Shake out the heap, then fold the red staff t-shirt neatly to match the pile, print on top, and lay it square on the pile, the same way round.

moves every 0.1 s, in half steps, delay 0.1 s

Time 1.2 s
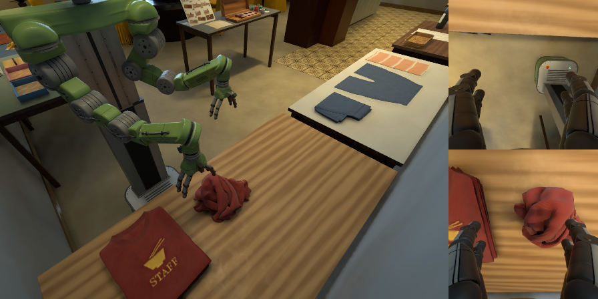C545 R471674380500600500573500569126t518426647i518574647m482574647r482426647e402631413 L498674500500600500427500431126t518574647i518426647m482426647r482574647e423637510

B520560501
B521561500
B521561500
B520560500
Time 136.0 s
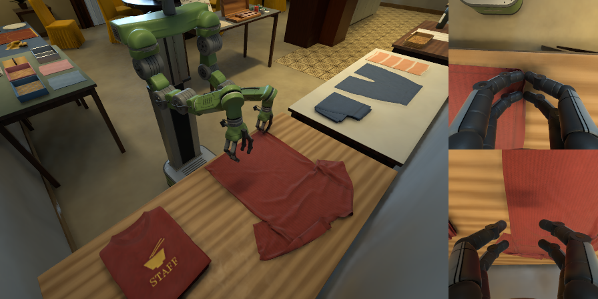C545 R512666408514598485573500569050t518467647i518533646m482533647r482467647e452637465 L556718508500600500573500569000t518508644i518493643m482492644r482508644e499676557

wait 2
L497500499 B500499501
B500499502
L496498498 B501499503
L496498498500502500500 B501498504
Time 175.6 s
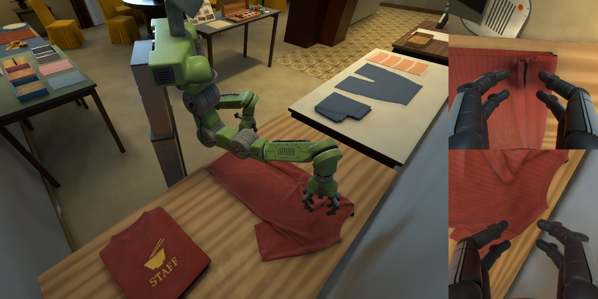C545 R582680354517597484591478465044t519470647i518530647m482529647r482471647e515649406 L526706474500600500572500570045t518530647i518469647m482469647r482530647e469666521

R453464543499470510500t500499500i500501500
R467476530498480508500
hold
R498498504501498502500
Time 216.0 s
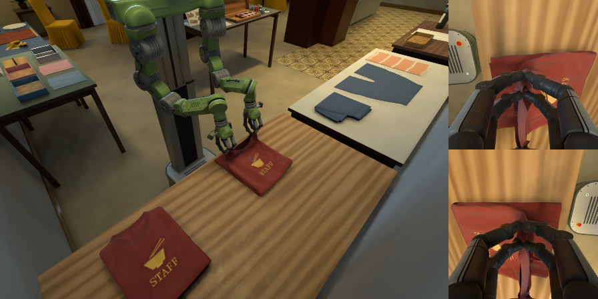C545 R499696442517597483432524570000t519492644i518507643m482507644r482492644e426658492 L535696478516597483567477430000t518508645i518495645m482493644r482508645e490656554

R484538517 L484538517
R484538517 L484538517
R486534516 L486536516
R485534514 L486534516
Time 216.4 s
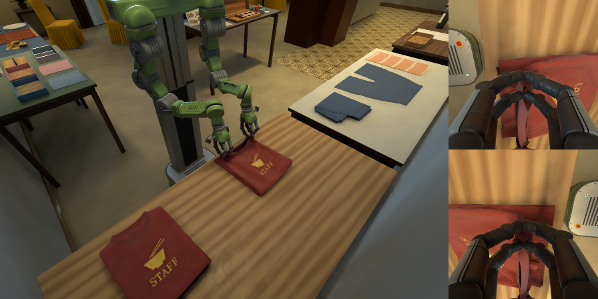C545 R495705445517597483432524570000t519492644i518507643m482507644r482492644e421661495 L532705481517597483568476430000t518508645i518495645m482493644r482508645e487660559

R487532513 L487532513
R488532512 L490532513
R490530511 L490528511
R494518506 L493516507
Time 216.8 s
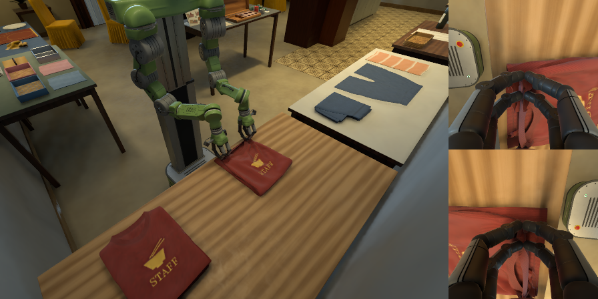C545 R493712448517597483432524570000t519492644i518507643m482507644r482492644e417663498 L529713484517597483568476430000t518508645i518495645m482493644r482508645e485662563

hold
hold
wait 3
L500502500
R500500500
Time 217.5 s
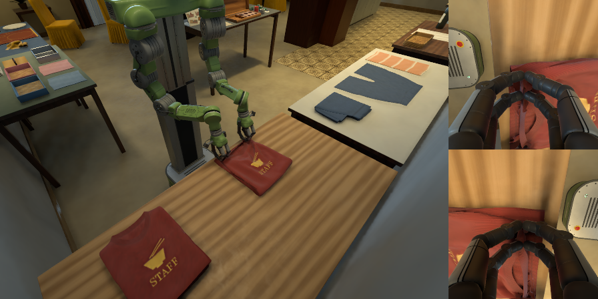C545 R492715448517597483432524570000t519492644i518507643m482507644r482492644e416664498 L529715485517597483568476430000t518508645i518495645m482493644r482508645e484662565

hold
hold
hold
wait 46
R493500504497502499500 L496500505
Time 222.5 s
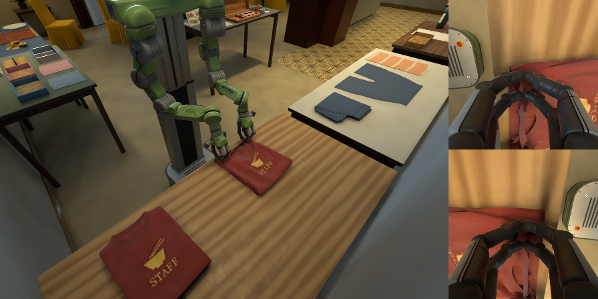C545 R492715448517597483432524570000t519492644i518507643m482507644r482492644e416664498 L529715485517597483568476430000t518508645i518494645m482493644r482508645e485662564

R489502509 L494500509
R490502511 L492500510
R489500509 L492500510
R489502509 L492500510499502498500
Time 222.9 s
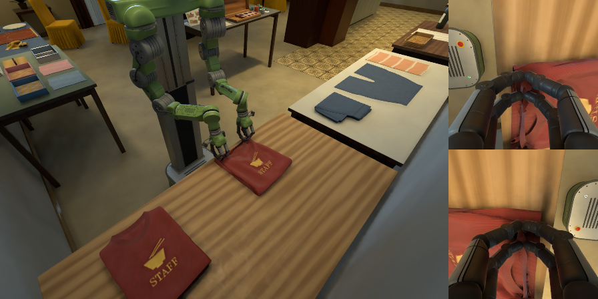C545 R491715450517597482433525570000t519492644i518507643m482507644r482492644e414664499 L528715486517597483568476430000t518508645i518494645m482493644r482508645e484662566

R489502509 L492500510
L495502508500500500500
hold
hold
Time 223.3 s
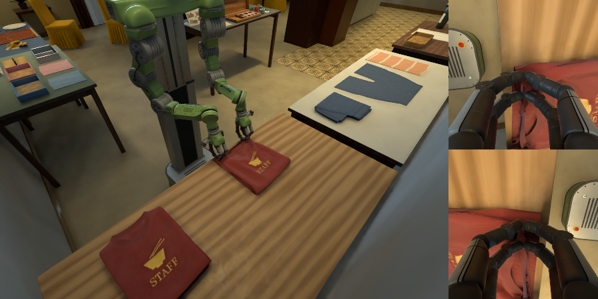C545 R489716451517597482433525570000t519492644i518507643m482507644r482492644e412664500 L526716488517597482567475430000t518508645i518494645m482493644r482508645e483662568

hold
hold
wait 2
R497500502t499524486i500466477m500465476r500535476 L497498502t500475485i500536474m500535476r500463474
R496500505t499518491i500474485m500473484r500528484 Lt500481490i500527483m500527484r500471482
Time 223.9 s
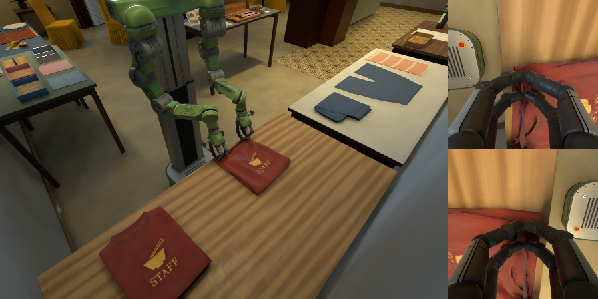C545 R489716451517597482433525570000t519492644i518507643m482507644r482492644e412664500 L526716488517597482567476430000t518508645i518494645m482493644r482508645e483662568

Rt500504498i500493497m500492496r500509496 L498498504t500495497i500508495m500509496r500490495
R498498504t500494502i500507503m500506502r500495502 L496498505t500506501i500492501m500494502r500505501
R496498505t500492502i500509503m500509502r500492502 L496500505t500506502i500491502m500493503r500506502
R496498505t500490502i500513503m500512502r500488502 L496498505t500510502i500486502m500488502r500511501
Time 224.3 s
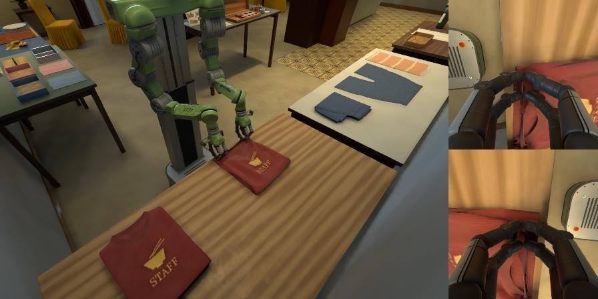C545 R488716452517597482433525570004t519489645i518509645m482509645r482491645e412664501 L526716488517597482567476430003t518511645i518492645m482491645r482510645e483662568

R495498503t500495501i500507501m500507501r500494501 L496498505t500505501i500493501m500493501r500507501
R494498506t500496500i500506500m500506500r500494500 L493498504t500505500i500494500m500494500r500506500
R494498506m500503500r500497500 L494498506t500502500i500498500m500498500
R494498506t500496500i500504500m500504500r500495500 L494498506t500505500i500495500m500495500r500505500
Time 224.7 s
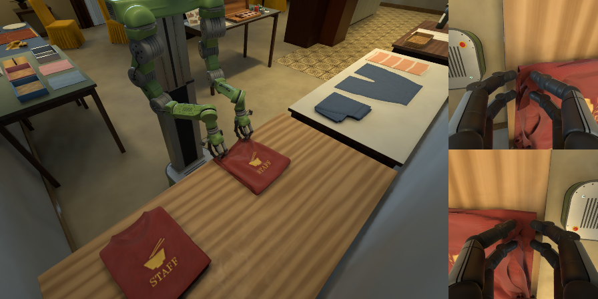C545 R488716452517597482433525570022t519481646i518519647m482519646r482481646e411664501 L525715489517597482567476430021t518519646i518482646m482481647r482518647e482662569

R493498507 L493498507t500503500i500497500m500497500r500503500
R492496510t500495500i500505500m500505500r500495500 L492496510t500505500i500494500m500495500r500505500
R492494510t500497500i500503500m500503500r500497500 L492494510t500502500i500497500m500497500r500503500
R494492509t500495500i500506500m500506500r500495500 L491492508t500505500i500494500m500494500r500506500
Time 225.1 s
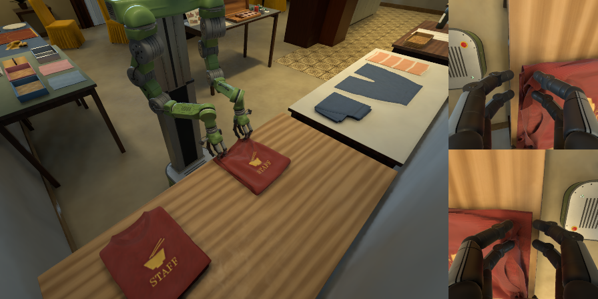C545 R486715454517597482433525570029t519477647i518522647m482522646r482477646e409664502 L524715490517597482567476430029t518523647i518478646m482478647r482522647e481662571

R494492506t500497500i500503500m500503500r500497500 L494492506t500502500i500498500m500497500r500503500
R498490501t500494500i500506500m500506500r500494500 L499490503t500507500i500494500m500494500r500507500
R502488496t500497500i500502500m500503500r500497500 L503488498t500503500i500498500m500498500r500502500
R505482492t500493500i500507500m500507500r500493500 L507484493t500507500i500493500m500493500r500507500
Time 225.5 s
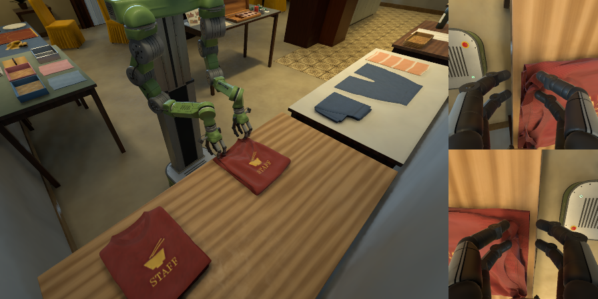C545 R486713454517597482433525570042t519471647i518529647m482529646r482472646e408663503 L523713491517597482567475430041t518529647i518472646m482472647r482529647e481662572

R510480489t500498500i500503500m500503500r500497500 L510480489t500502500i500497500m500497500r500502500
R512476485t500493500i500508500m500507500r500493500 L513476487t500507500i500492500m500493500r500507500
R514476484m500506500r500494500 L515476486t500506500m500494500r500506500
R508484490 L509484492
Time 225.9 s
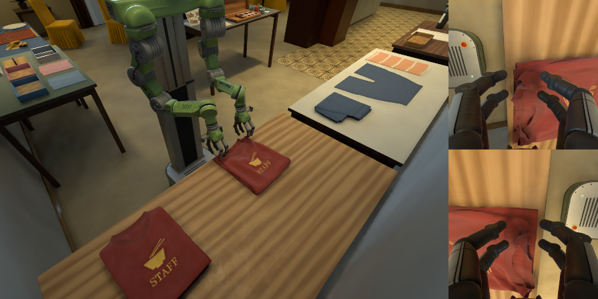C545 R488709452517597482433525570054t519465647i518535647m482534647r482466646e411663501 L526709489517597482567476430053t518535647i518466647m482466647r482534647e482661569

hold
hold
Li500499500
hold
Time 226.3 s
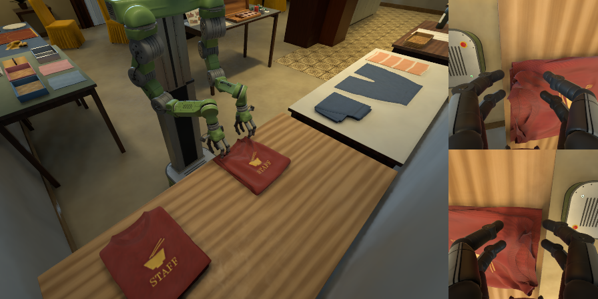C545 R489707451517597482433525570059t519462647i518538647m482538646r482462646e413662500 L527707488517597482567476430060t518538647i518463646m482463647r482537647e483660567

hold
B496500500
B484500500
B468500500
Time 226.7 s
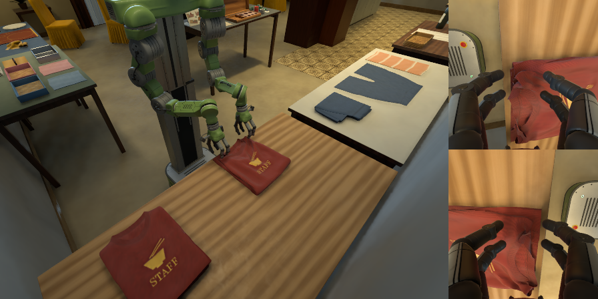C545 R488708451516597482433524570059t519462647i518538647m482538646r482462646e413662500 L526708488517597483567476430060t518538647i518462646m482462647r482537647e483660567

B455500500
R488492512499500498500 B448500500
L493494507 B448500500
B454500500
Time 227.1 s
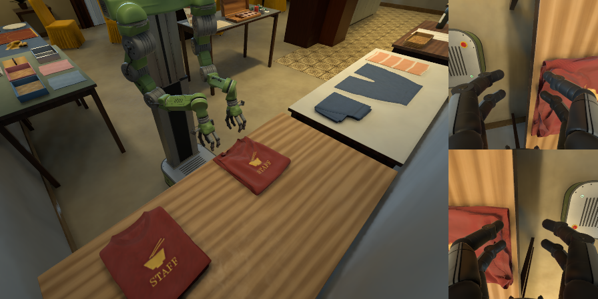C545 R473707467517597482433525570060t519462647i518538647m482538646r482462646e400662513 L511707504517597482567475430060t518538647i518462646m482462647r482537647e470660581

B465500500
B481500500
hold
hold
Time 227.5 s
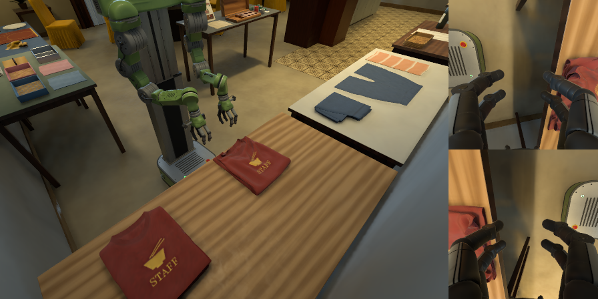C545 R464707476517597482433525570060t519462647i518538647m482538646r482462646e390662524 L502707513517597482567475430060t518538647i518462646m482462647r482537647e460660591

hold
hold
hold
hold
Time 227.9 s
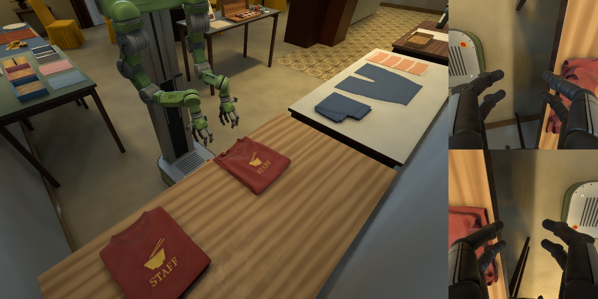C545 R466708474516597483433524570060t519462647i518538647m482538646r482462646e390662524 L504708511517597483567476430060t518538647i518462646m482462647r482537647e460660591

hold
hold
hold
hold
